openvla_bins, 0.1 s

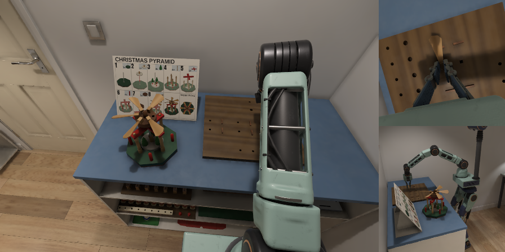R 387 -32 872, 33 67 67, -9 72 -68, 13. Base. Head 5 48. Camera 680, 0 -67 -74

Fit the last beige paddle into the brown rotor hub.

128 125 124 128 128 128 0 128 128 128 128 128
